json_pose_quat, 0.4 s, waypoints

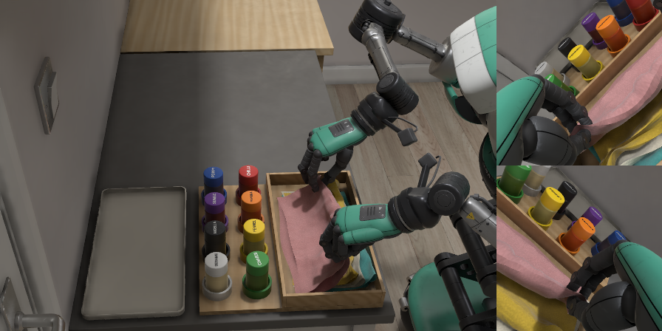R 569 95 76, 18 4 -98, 97 18 19, 0, tips 17 43 122, 24 57 125, 6 56 124, -10 43 56, -22 42 51. L 559 284 81, 17 -4 -98, -95 25 -18, 0, tips 17 -44 121, 24 -57 125, 6 -55 123, -10 -43 56, -22 -42 51. Base. Camera 775 1010 863, -6 -78 -63, -100 6 1
{"right": {"position": [0.569, 0.095, 0.076], "rotation": [0.058, 0.635, 0.767, 0.073], "gripper": 0.000, "thumb": [0.017, 0.043, 0.122], "index": [0.024, 0.057, 0.125], "middle": [0.006, 0.056, 0.124], "ring": [-0.010, 0.043, 0.056], "little": [-0.022, 0.042, 0.051]}, "left": {"position": [0.559, 0.284, 0.081], "rotation": [0.055, -0.609, 0.788, -0.070], "gripper": 0.000, "thumb": [0.017, -0.044, 0.121], "index": [0.024, -0.057, 0.125], "middle": [0.006, -0.055, 0.123], "ring": [-0.010, -0.043, 0.056], "little": [-0.022, -0.042, 0.051]}, "base": [0.000, 0.000, 0.000]}

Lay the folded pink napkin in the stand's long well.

{"right": {"position": [0.558, 0.095, 0.061], "thumb": [0.017, 0.052, 0.119], "index": [0.022, 0.050, 0.122], "middle": [0.006, 0.051, 0.122], "little": [-0.021, 0.042, 0.051]}, "left": {"position": [0.547, 0.285, 0.065], "rotation": [0.053, -0.610, 0.788, -0.071], "thumb": [0.016, -0.052, 0.118], "index": [0.022, -0.051, 0.122], "middle": [0.006, -0.050, 0.121], "little": [-0.021, -0.042, 0.051]}}
